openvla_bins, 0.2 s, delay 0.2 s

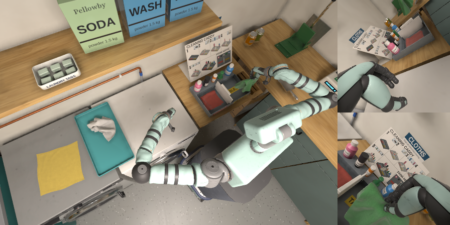R 538 -228 1177, -6 37 93, -53 -80 29, 0, tips 12 30 105, 18 41 105, 4 42 106. L 15 25 1155, -1 32 95, -48 83 -28, 30, tips 13 -18 104, 18 -60 105, 3 -61 105. Base. Camera 1234, 4 -39 -92

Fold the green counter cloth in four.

128 128 128 128 128 128 1 128 128 128 128 128 128 128 128 128 128 128 128 128 128 128 96 128 128 128 128 128 128 128 128 128 128 128 128
